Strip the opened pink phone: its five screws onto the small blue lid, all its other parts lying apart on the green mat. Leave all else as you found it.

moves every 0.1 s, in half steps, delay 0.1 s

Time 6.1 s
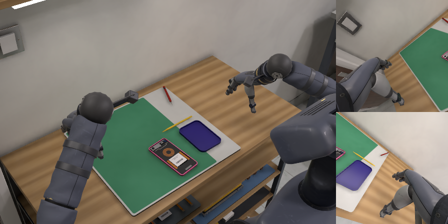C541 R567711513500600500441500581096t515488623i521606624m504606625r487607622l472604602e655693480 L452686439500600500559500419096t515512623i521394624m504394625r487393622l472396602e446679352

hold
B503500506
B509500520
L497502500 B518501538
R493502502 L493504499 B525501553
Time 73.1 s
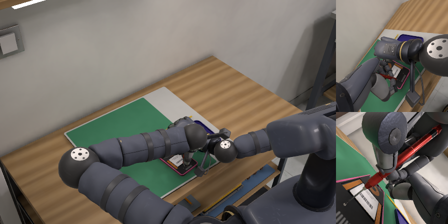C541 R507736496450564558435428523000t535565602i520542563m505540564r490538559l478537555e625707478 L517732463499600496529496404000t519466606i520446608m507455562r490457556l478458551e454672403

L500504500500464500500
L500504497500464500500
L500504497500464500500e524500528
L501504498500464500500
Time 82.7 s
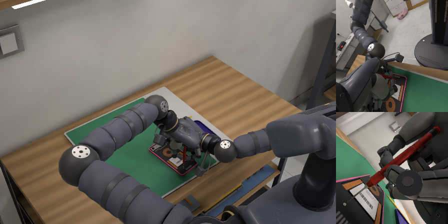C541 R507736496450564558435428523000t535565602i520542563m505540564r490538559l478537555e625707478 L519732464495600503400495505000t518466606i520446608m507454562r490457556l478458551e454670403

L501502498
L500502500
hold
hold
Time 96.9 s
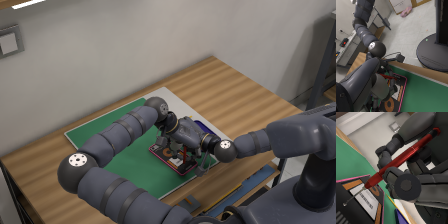C541 R507736496450564558435428523000t535565602i520542563m505540564r490538559l478537555e625707478 L519732464495600503400495500000t518466606i520446608m507454562r490457556l478458551e453675402

L500498500500498500500
L500496503
L500496503502496501500
L500496500
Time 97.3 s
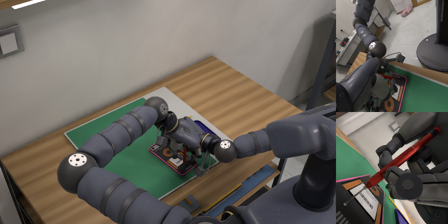C541 R507736496450564558435428523000t535565602i520542563m505540564r490538559l478537555e625708478 L519732464495600503400495499001t518466606i520446608m507454562r490457556l478458551e453675402

L498498499500498500500
L500500500
L500502500
L500502500
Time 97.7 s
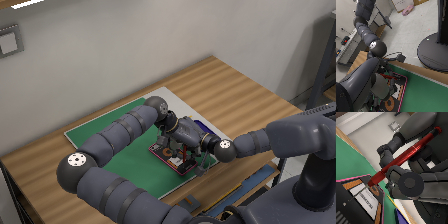C541 R507736496450564558435428523000t535565602i520542563m505540564r490538559l478537555e625708478 L519731464494600503400495497001t518466606i520446608m507454562r490457556l478458551e452675402

L500504500
hold
hold
hold
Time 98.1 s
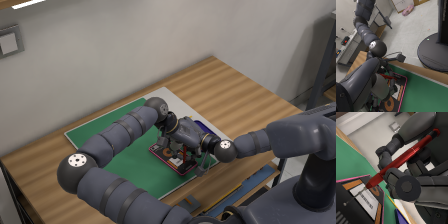C541 R507736496450564558435428523000t535565602i520542563m505540564r490538559l478537555e625707478 L519732464494600503400495497000t518466606i520446608m507454562r490457556l478458551e452675402

hold
hold
L501498498500498500500
L501496498501496498500
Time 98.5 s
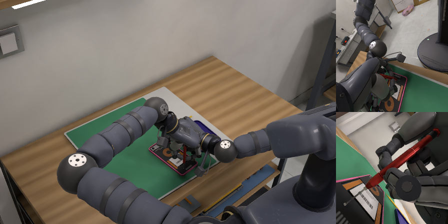C541 R507736496450564558435428523000t535565602i520542563m505540564r490538559l478537555e625708478 L519732464494600503400494497000t518466606i520446608m507454562r490457556l478458551e452675402

L500496497501496498500
L498498499500496500500
hold
L502500501
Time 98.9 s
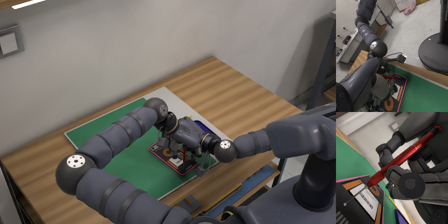C541 R507736496450564558435428523000t535565602i520542563m505540564r490538559l478537555e625708478 L519731464495600503400495494001t518466606i520446608m507454562r490457556l478458551e452675401

hold
L501502498
hold
L500504500
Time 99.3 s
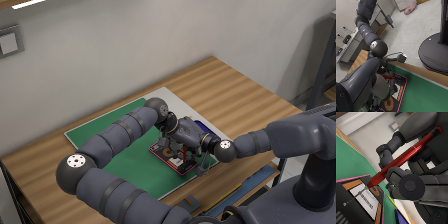C541 R507736496450564558435428523000t535565602i520542563m505540564r490538559l478537555e625708478 L519732464495600503400495494001t518466606i520446608m507454562r490457556l478458551e452675401

hold
hold
hold
hold
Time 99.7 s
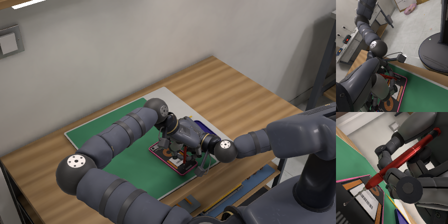C541 R507736496450564558435428523000t535565602i520542563m505540564r490538559l478537555e625707478 L519732464495600503400495494000t518466606i520446608m507454562r490457556l478458551e452675401

L498498499500498500500
L497496500500496500500
L499496502500496500500
L500496500500496500500
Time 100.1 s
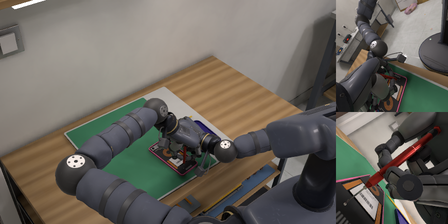C541 R507736496450564558435428523000t535565602i520542563m505540564r490538559l478537555e625708478 L519732464495600503400495492001t518466606i520446608m507454562r490457556l478458551e452675400

hold
L500502500
hold
L500502500t502495497
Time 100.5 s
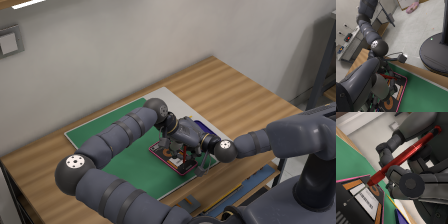C541 R507736496450564558435428523000t535565602i520542563m505540564r490538559l478537555e625708478 L519731464495600503401495491001t518466606i520446608m507454562r490457556l478458551e451675400

L500502500
hold
L500502500
hold
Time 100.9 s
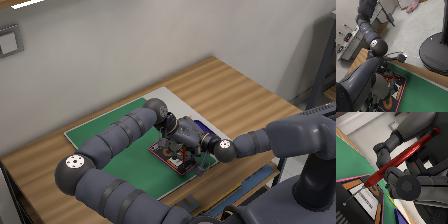C541 R507736496450564558435428523000t535565602i520542563m505540564r490538559l478537555e625707478 L519732464495600503401495491001t520466606i520447608m507454562r490457556l478458551e451675400

hold
hold
hold
hold
